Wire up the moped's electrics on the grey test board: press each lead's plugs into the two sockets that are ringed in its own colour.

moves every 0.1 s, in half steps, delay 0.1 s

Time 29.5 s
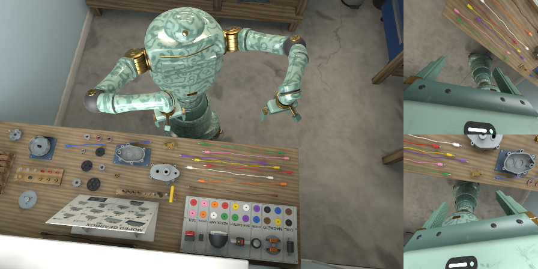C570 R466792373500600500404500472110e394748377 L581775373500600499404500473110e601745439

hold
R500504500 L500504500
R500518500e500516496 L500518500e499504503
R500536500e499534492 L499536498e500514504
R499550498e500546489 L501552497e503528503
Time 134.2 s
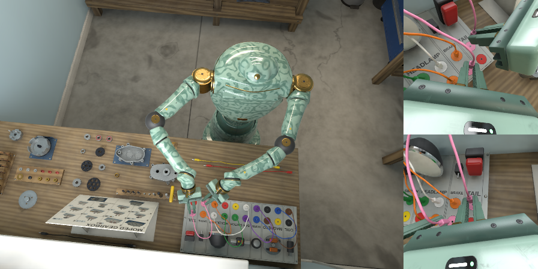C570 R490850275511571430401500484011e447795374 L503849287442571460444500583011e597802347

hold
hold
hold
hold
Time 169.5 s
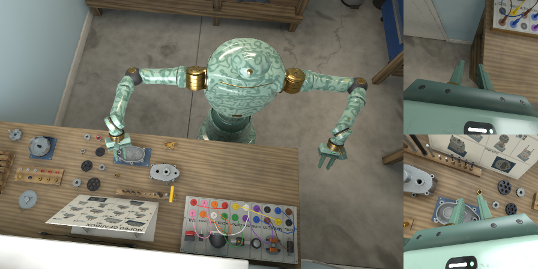C570 R401831338496583445411472465030e414802439 L650831328488582444402500520030e691796423

B486477514
B485475516
B484473517
B483471518
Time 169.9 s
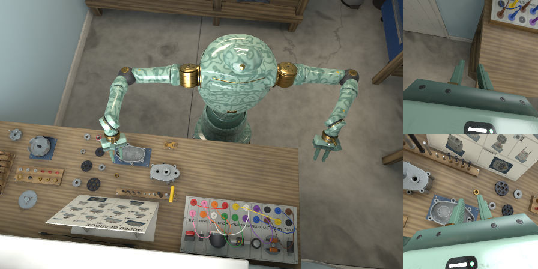C570 R396831338498583444412472461030e407802439 L646831338491582443401500516030e684796432

B482469518
B481468520
B480466521
B479464522
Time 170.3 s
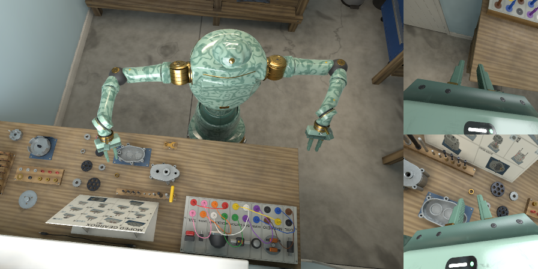C570 R389831337502583444415472456030e392802438 L638831353494582443401500510030e669796451

B479463522
B478462523
B477460524
B476459525
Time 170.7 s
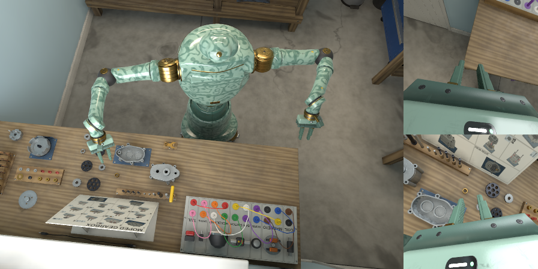C570 R382831336505583445418472450030e378802437 L629831368498582442400500503030e653796468

B475458526
B475457527
B475456527
B474455527
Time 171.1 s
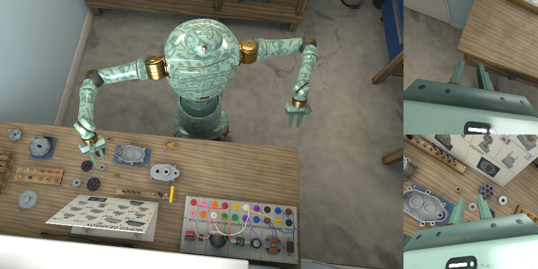C570 R374831334510583445422472444030e362802434 L618831385503582442400500496030e634796486

B473454528
B473453529
B473452529
B472451529
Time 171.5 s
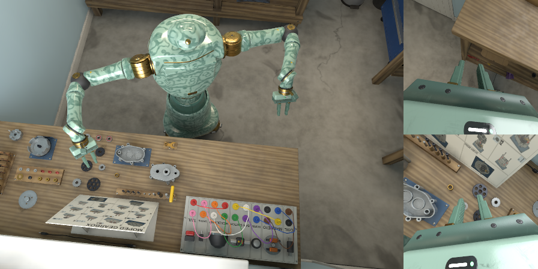C570 R365831331514583446427472438030e345802430 L604831402507582443401500487030e612796504

B472451529
B472451530
B472451530
B471450531
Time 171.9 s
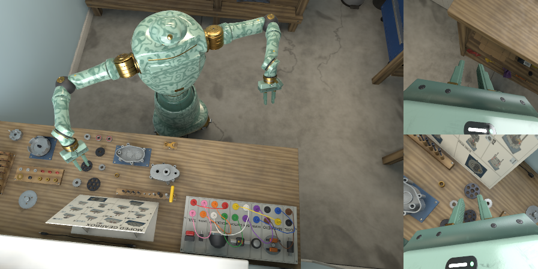C570 R355831327519583448432472432030e327802424 L587831418512582444402500479030e587796521

B471450530
B471450530
B472451530
B472451531
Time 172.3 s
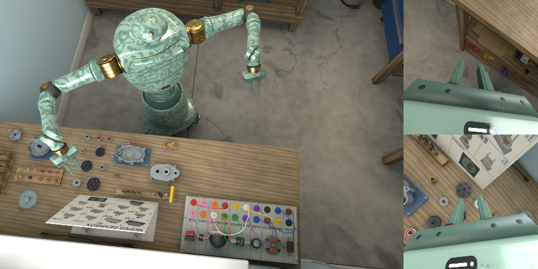C570 R347831323523583449438472427030e314802418 L572831432517582445404500471030e566796532

B472451530
B472450530
B472451529
B472452529
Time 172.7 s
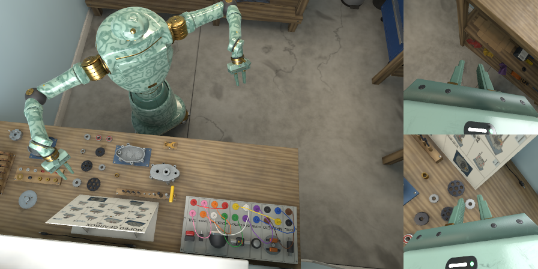C570 R339831317527583451445472422030e297802409 L553831446521582446407500463030e539796545

B472453529
B473453529
B474454528
B474455527
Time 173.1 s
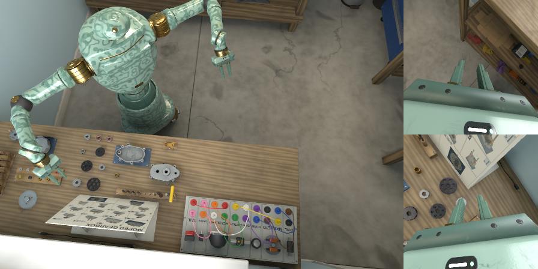C570 R332831311531583454451472417030e282802399 L534831458526582448411500455030e511796556

B475456527
B475457526
B476458526
B476460525
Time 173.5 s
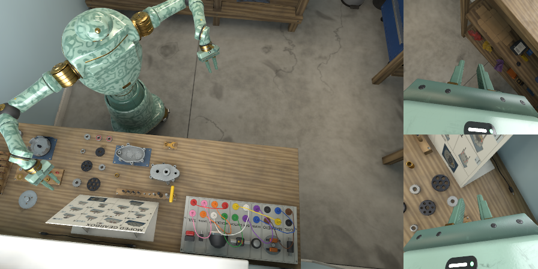C570 R325831304535583457459472413030e266802387 L513831468530582451415500448030e479796564

B477461524
B478462523
B479463522
B480465521
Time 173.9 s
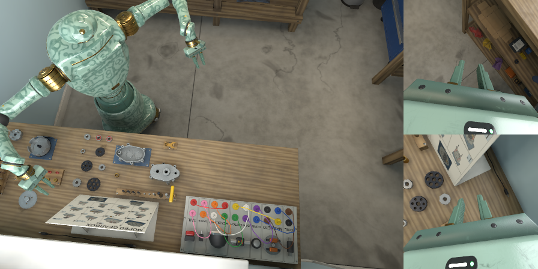C570 R320831299538583459465472411030e255802377 L497831474533582453418500442030e455796568

B480467520
B481468520
B482470519
B484471518
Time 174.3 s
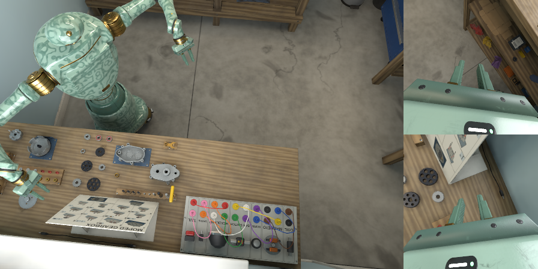C570 R316831294540583462470472409030e247802368 L482831479536582455422500437030e436796571

B485473516
B485475515
B486478514
B487480513
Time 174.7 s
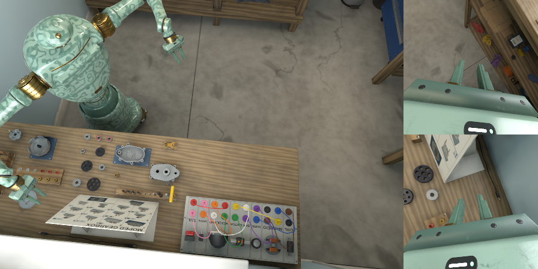C570 R313831290542583463474473408030e242802362 L472831482538582457425500434030e424796571

B489481511
B490483510
B491485509
B492487508
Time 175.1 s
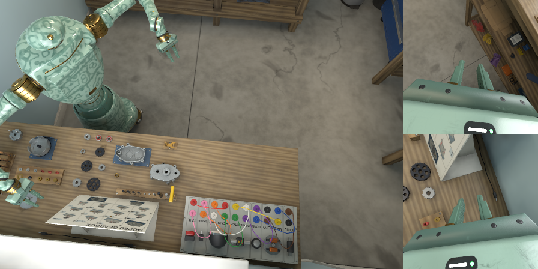C570 R311831286543583465477473407030e236802355 L463831484539582458427500432030e409796572

B494489507
B495491505
B496494504
B497496503
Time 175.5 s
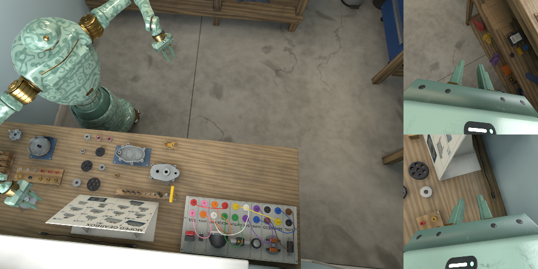C570 R310831285544583466478473406030e234802352 L458831485540582459428500431030e404796572

hold
hold
hold
hold
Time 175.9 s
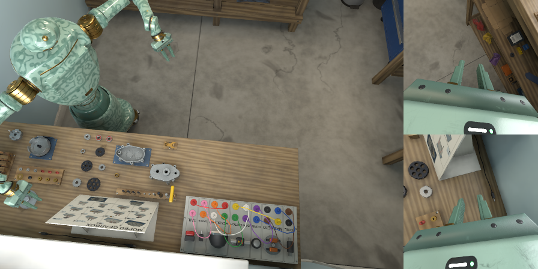C570 R310831285544583466479472406030e234802352 L458831485540582459428500430030e403796572

hold
R482520475500500500496
R468542448
R459554436500498500500
R460554438
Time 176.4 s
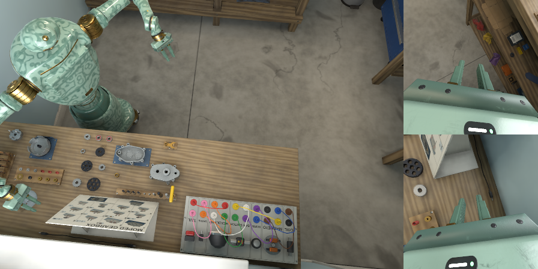C570 R307835280544583466479473406026e235802352 L458831486540582459428500430030e403796572

R462560444498500501500
R466564449
R468566454
R473562461
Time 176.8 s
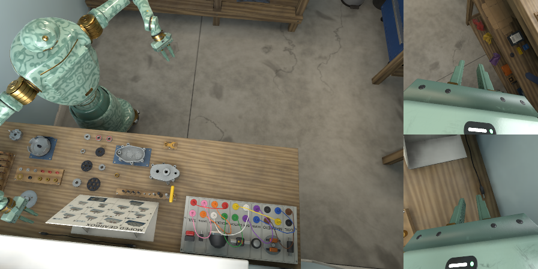C570 R299849266544583466480473406026e240799348 L458831485540582459428500430030e403796572

R482542475
R491520486
R496506495
hold
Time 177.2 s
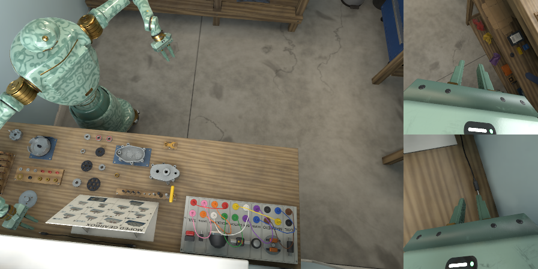C570 R296857262544583466480473406026e243798346 L458831485540582459428500430030e403796572

hold
hold
R517502487
R533508473
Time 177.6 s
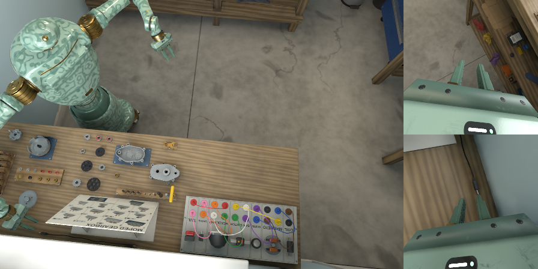C570 R297857261544583466479473406026e245798345 L458831485540582459428500430030e403796572

R541514466
R537516467498500501500
R523514477e544512482
R512514485
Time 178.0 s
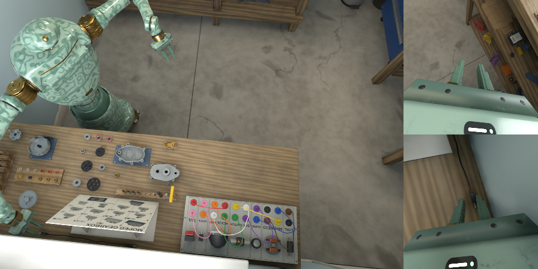C570 R304861255544583466480472406026e255797340 L458831485540582459428500430030e403796572

R501516491
R500514494
R496516495
R496514495
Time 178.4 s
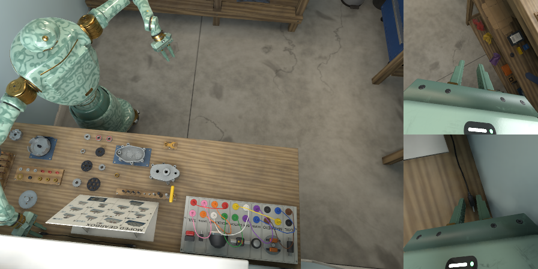C570 R305865253544583466479472406026e260800339 L458831485540582459428500430030e403796572

R497510497
hold
R498502501501500502500
hold
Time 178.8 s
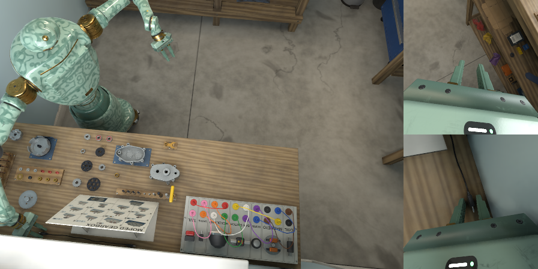C570 R305865252544583466479472406026e261801338 L458831486540582459428500430030e403796572

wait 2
R498506501
R498510501
R498512501
hold
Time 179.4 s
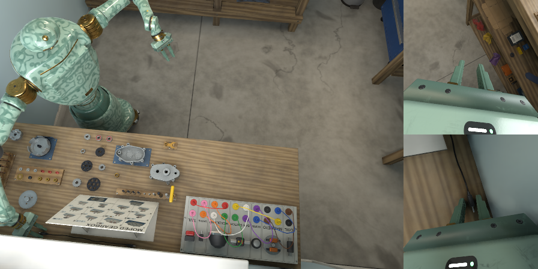C570 R305866253544583466479472406025e262801338 L458831486540582459428500430030e403796572

hold
R497510499
R497510499501500502475
hold
hold
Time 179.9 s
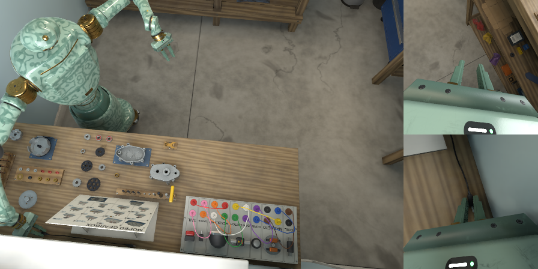C570 R305866252544583466479473406011e262801338 L458831486540582459428500430030e403796572

hold
hold
hold
R491484510
R483464519
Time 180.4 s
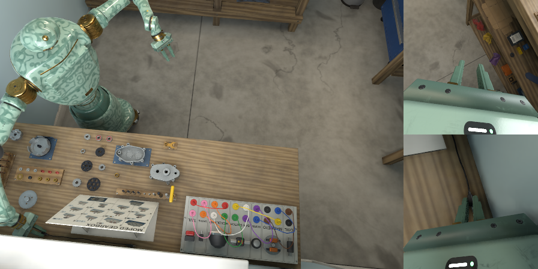C570 R304865253544583466479473406011e260800339 L458831485540582459428500430030e403796572

R479450523
R477448523501502497500
R476450522501506497500
R472452523502508495500
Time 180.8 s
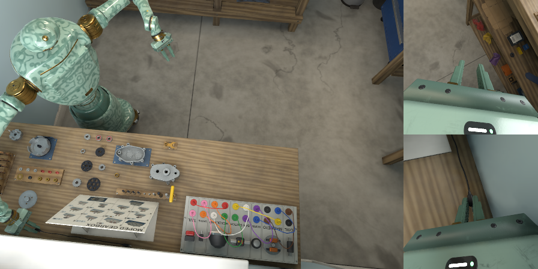C570 R299855257544583465477473407011e249797343 L458831485540582459428500430030e403796572

R465446526504512492500
R456438531503516490500
R450432533505520490500
R449430534506524487500
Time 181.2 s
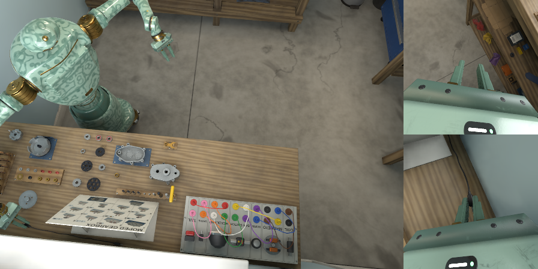C570 R292844262544581462467475409011e239799348 L458831485540582459428500430030e403796572

R450430533506524487500
R450428533506524487500
R453424530506524487500
R458420530504524488500e475510526
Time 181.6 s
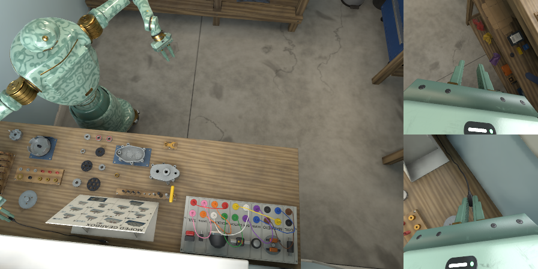C570 R280827270544578457448483416011e227802358 L458831485540582459428500430030e403796572

R465414528503524486500e481508518
R470406528503524484500e487504511
R477402525503522484500
R484398525501520487500
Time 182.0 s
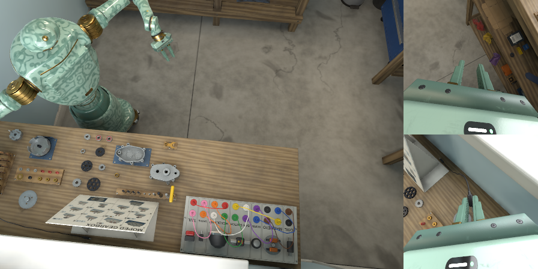C570 R273810275544575451434490425011e225803361 L458831485540582459428500430030e403796572

R492396524501516487500
R496394525500514487500
R503394526500510487500
R508396529498506488500e529482470
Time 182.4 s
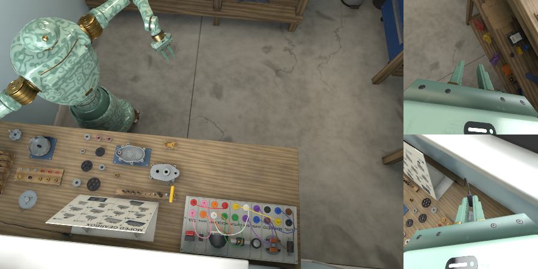C570 R271786281545571445425497434011e227798359 L458831485540582459428500430030e403796572

R516398532496500489500
R522398537495496491500
R529402543495492491500
R532408548493488492500
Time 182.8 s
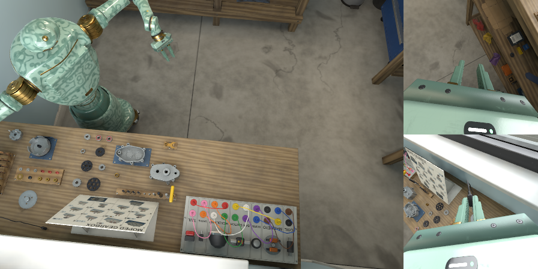C570 R274765289550566444425500433011e235793352 L458831485540582459428500430030e403796572

R538416558493486492500
R542424568495484493500
R547438581495482493500
R550452590496482495500
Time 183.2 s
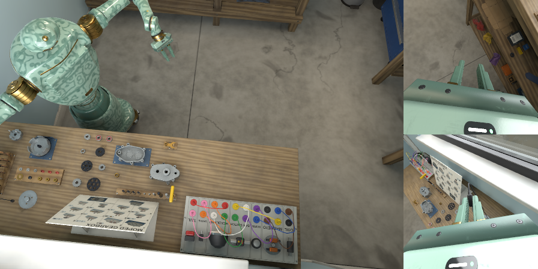C570 R281751300558561446432501427011e241788348 L458831485540582459428500430030e403796572

R551466598498480494500e501484504
R551476605498480494500e494488507
R552486607500480496500e494490507
R555494608500480496500e496490506
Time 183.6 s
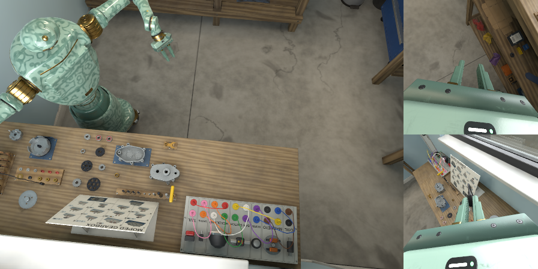C570 R292744323567557453442501418011e242784348 L458831485540582459428500430030e403796572

R558496606500478496500e496488506
R560498606500478496500e498484505
R563498602500478496500e510480498
R567500601500478496500e521480492
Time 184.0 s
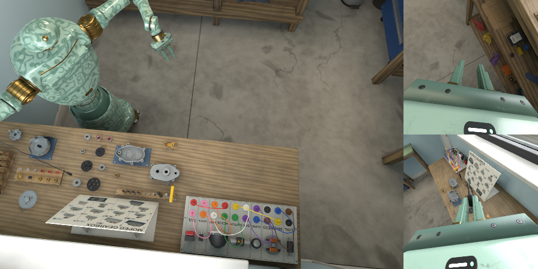C570 R304744345575554462454502411011e242781348 L458831485540582459428500430030e403796572

R574500596501478497500
R578500595500478496500
R581500592500476496500
R584500589500476496500
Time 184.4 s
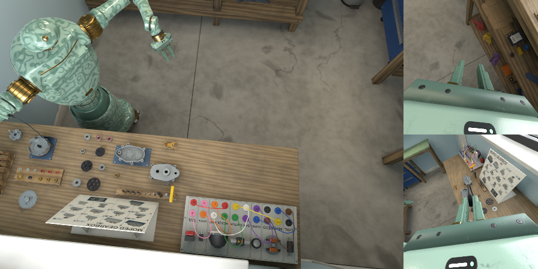C570 R320744364581552473467502406011e249775346 L458831485540582459428500430030e403796572

R589498585500476496500
R590498582500476494500
R591500579500474494500
R592500577500474494500
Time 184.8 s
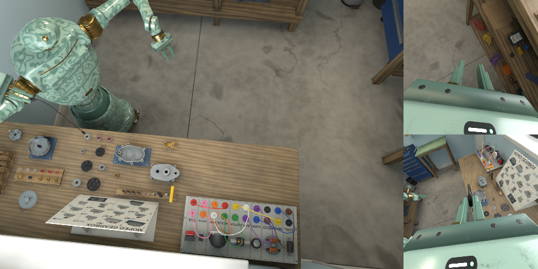C570 R337744381586550486483503402011e261767345 L458831485540582459428500430030e403796572

R594500576500476494500
R594500576500476494500
R595502574500476494500
R595502572500476494500
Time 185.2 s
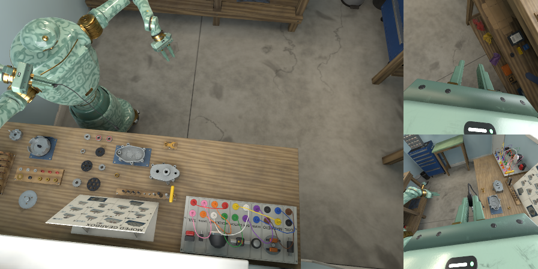C570 R354744394588547499497503400011e274762344 L458831485540582459428500430030e403796572

R596500571500476494500
R596500571500476494500
R596502571500476494500
R596502571500476494500
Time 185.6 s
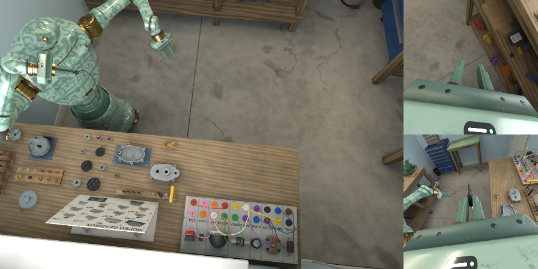C570 R376744411589544515515503401011e299759348 L458831485540582459428500430030e403796572

R598500569500476494500
R598500569500478494500
R596502569500478494500
R594502570499478492500
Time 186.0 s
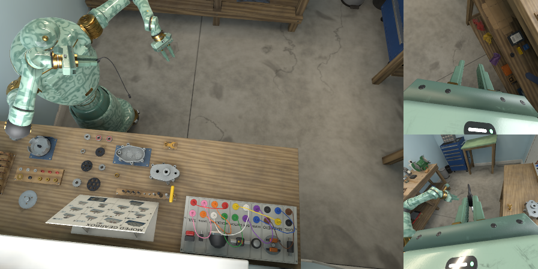C570 R393744423587541527529502404011e314760353 L458831485540582459428500430030e403796572

R590502565499478492500
R581502558500480494500
R555502539500486496500
R528500519
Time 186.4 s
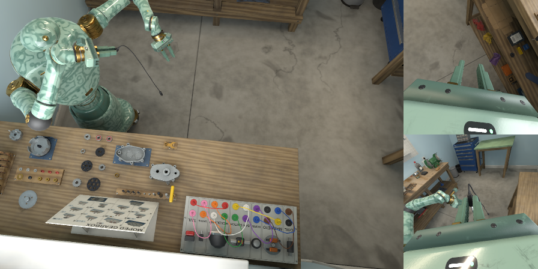C570 R411744437583538540543501410011e333765364 L458831486540582459428500430030e403796572

R508500505499498498500
hold
R500500500
hold
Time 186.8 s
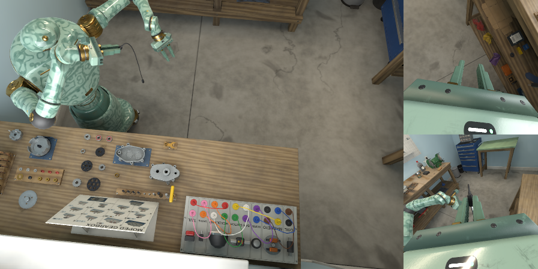C570 R412744438583538541544500410011e334765365 L458831485540582459428500430030e403796572

hold
hold
hold
B502504498
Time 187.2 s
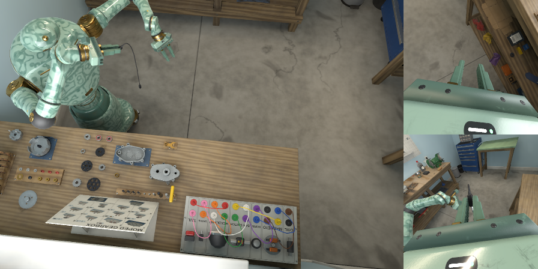C570 R412744438583538541544500410011e334765365 L458831485540582459428500430030e403796572

B506511494
B511520488
B515528483
B519535479
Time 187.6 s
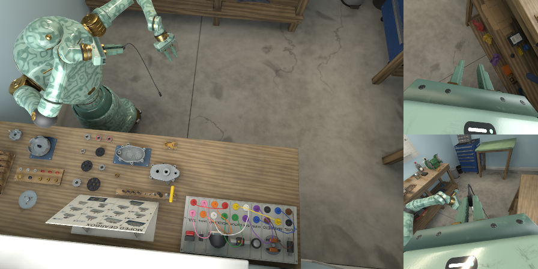C570 R417744438584538539542500409011e337765367 L464831484539582458427500432030e409796572

B523540476
B526545473
B527548471
B528549471
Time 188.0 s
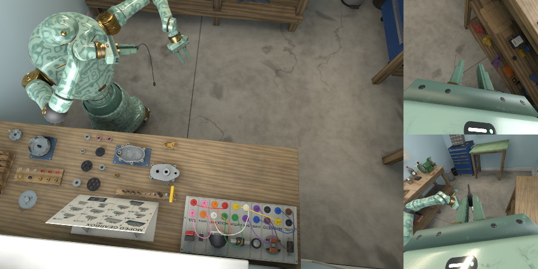C570 R432744437587538533535500407011e346765372 L482831481536582455422500438030e432796572

B528549471
B527547472
B525544474
B522539477
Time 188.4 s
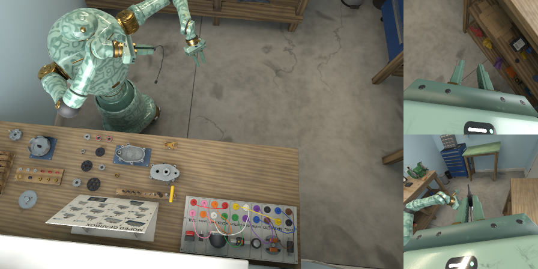C570 R450744436589538526528500404011e359765378 L503831475532582452417500444030e461796570

B518533480
B514525484
B510517489
B505509495
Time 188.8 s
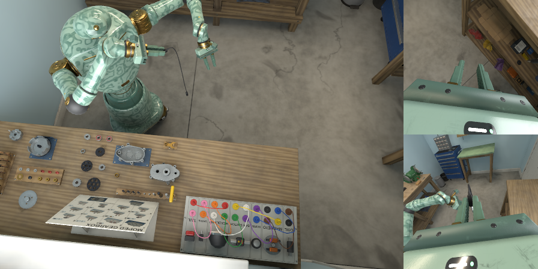C570 R461744434590538521522500403011e367765382 L516832470529582451414500449030e481796567

hold
hold
B501501499
B502503498
